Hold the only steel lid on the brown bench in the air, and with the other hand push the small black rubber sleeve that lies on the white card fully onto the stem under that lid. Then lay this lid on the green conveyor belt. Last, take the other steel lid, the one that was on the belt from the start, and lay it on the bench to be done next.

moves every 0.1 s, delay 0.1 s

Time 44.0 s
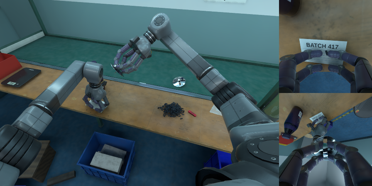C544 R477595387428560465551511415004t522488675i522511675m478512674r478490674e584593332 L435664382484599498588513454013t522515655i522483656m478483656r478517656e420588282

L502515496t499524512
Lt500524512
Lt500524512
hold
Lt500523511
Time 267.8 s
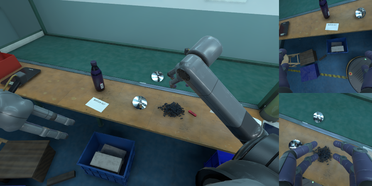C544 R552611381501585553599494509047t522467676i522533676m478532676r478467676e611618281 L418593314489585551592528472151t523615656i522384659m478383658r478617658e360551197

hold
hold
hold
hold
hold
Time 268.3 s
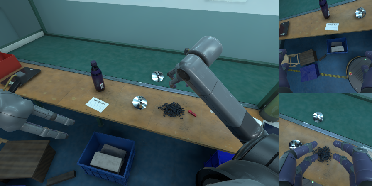C544 R552611381501585553599494509047t522467676i522533676m478532676r478467676e611618281 L418593314489585551592528472151t523615656i522384659m478383658r478617658e360551197

done
